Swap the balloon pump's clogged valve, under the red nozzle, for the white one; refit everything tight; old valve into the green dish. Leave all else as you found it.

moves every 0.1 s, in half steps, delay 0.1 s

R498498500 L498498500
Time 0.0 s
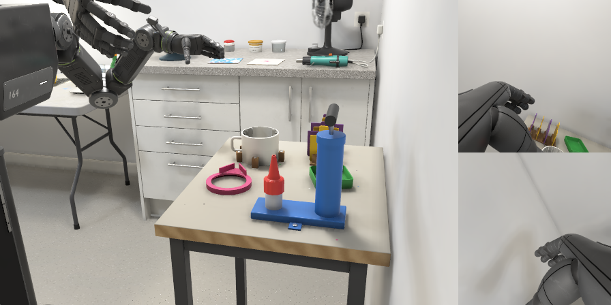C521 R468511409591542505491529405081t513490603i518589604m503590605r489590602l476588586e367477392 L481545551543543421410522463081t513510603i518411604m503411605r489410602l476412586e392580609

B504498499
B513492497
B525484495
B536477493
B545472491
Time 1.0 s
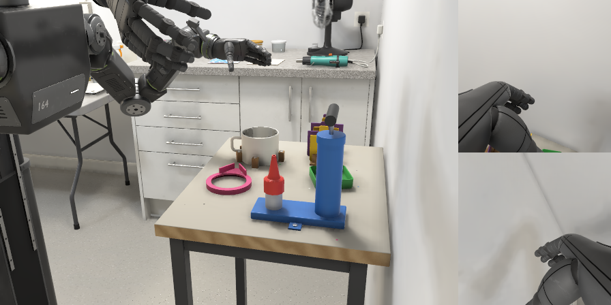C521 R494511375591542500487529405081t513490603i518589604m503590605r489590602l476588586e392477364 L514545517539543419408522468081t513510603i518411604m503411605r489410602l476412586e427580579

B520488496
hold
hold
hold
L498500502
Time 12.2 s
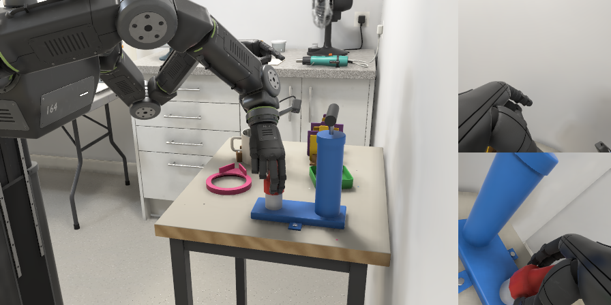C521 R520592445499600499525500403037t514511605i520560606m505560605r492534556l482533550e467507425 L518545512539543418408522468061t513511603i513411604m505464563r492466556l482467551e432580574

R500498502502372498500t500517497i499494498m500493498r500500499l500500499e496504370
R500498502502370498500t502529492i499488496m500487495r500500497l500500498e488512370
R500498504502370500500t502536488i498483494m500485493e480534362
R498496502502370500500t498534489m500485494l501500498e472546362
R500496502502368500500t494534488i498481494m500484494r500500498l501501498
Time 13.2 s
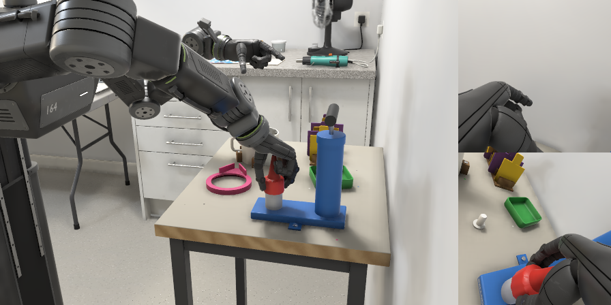C521 R520592447499600498589502545031t512515604i521558605m506560605r492534551l482533546e459511385 L518545512539543418408522468061t513511603i513411604m505464563r492466556l482467551e432580574

R500498498504440498500t500511498i499495499m500494498r500501500l501500500
R500498496t501500500i499501500m500501500r500500501l500500501
R500498496t500499500i500502500
R498498498500498502500t499499500i500502500m500502500
R498498498t498499500i500502500m500502500
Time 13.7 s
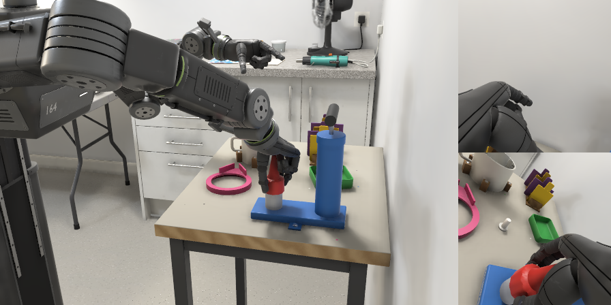C521 R520592447501600500569500572036t514512605i521561606m506561605r492534550l482534546e458515381 L518545512539543418408522468061t513511603i513411604m505464563r492466556l482467551e432580574

Rt499497500i500505500m500505500r500500501l500500501
Rt499496499i499506500m500506500r500500502l500499502
Rt500498500l500499503
R498500500500502500500t500501500r500500502l501499502
R498500498500524500500r500500502e502486508
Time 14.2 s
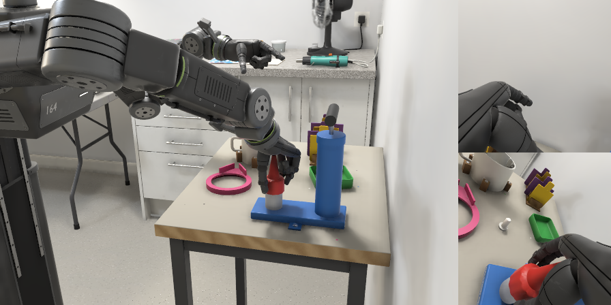C521 R520592446500600500569500572046t513509605i520567606m506568605r492534553l482533548e458515381 L518545512539543418408522468061t513511603i513411604m505464563r492466556l482467551e432580574

R496500498500552500500l500500501e502490506
R496500498500574500500r500500502l500500501e502512500
R496498500500596498500
R500496498500616498500
R500496498500628496500
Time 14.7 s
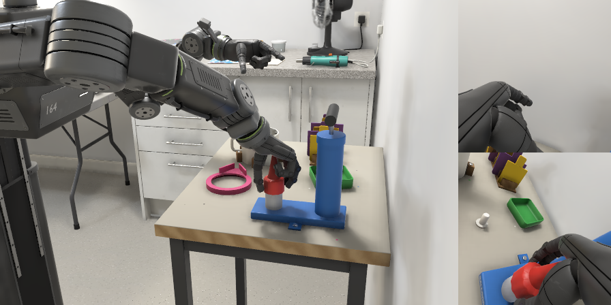C521 R520592446498600500597502525044t513511605i520567606m506568605r492533555l482532550e459517382 L518545512539543418408522468061t513511603i513411604m505464563r492466556l482467551e432580574

R500496498500632496500e537504577
R496498498498632498500e540488599
R494498498498634500500e538462627
R494498498498634500500e530458640
R494498498496634500500e520460650
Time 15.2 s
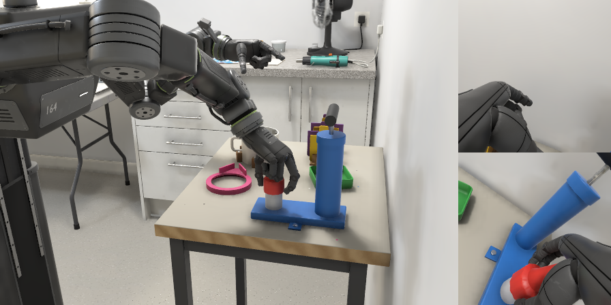C521 R520592446499600501575501433044t513511605i520567606m506568605r492534555l482532550e467513403 L518545512539543418408522468061t513511603i513411604m505464563r492466556l482467551e432580574

R494498498496634500500e508468658
R492496498496630500500t500502500i500498500m500498500e497476668
R496492502498596498500t500501500i500495500m500495500e492490628
R498490504500554498500t501500500i500495500m500495500e491496574
Ri500494500m500495500e496502526
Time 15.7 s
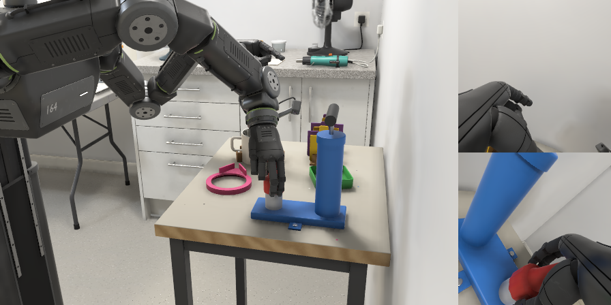C521 R519592446500600500504499400040t512511605i520564606m506564605r492534555l482532550e466508431 L518545513539543418408522468061t513511603i513411604m505464563r492466556l482467551e432580574

R496496498502502500500i500494500m500495500
Ri500494500m500495500
R496498500500496500500i500499500m500495500
R498498502m500494500
R498498502500494500500t500508499i499494498m500496498
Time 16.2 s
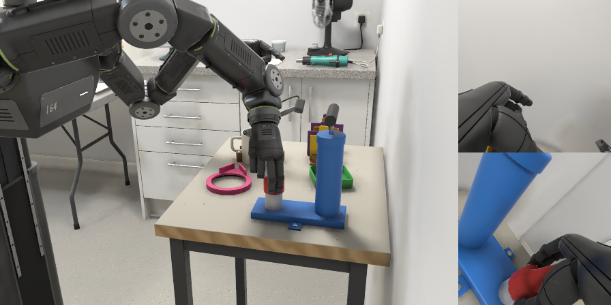C521 R519591445500600500503500400037t513510605i520560606m506559606r492534555l482532550e466508431 L518545512539543418408522468061t513511603i513411604m505464563r492466556l482467551e432580574

R498500500500464500500t501519497i499488497m499492496r500500498l500501498e503498464
R498500498500422500500t502527493i498484495m499487494l501500498e505492422
R500500500500388500500t502525494i498485496m499488495r500500497l501500498e504500384
R500498500502374500500i498485496l501500498e496496376
R500498502502370500500t501526494i498484496r500500498e490508372
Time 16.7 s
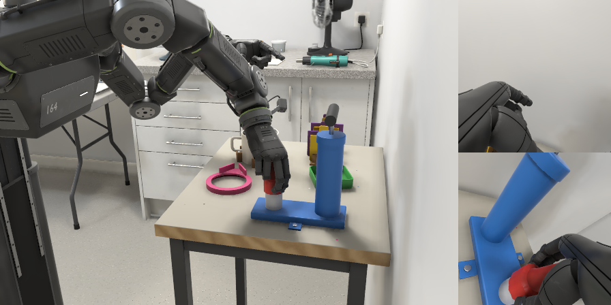C521 R520592445500600499547499412032t513514604i520559605m505557605r492533553l483533547e467506421 L518545512539543418408522468061t513511603i513411604m505464563r492466556l482467551e432580574

R498498502502368500500r500500498l500500498e482530360
R498498502502368500500r500500498l500500498e474542360
R498498502502370500500
R496498502502370498500r499500498l500501498
R494500502502370500500
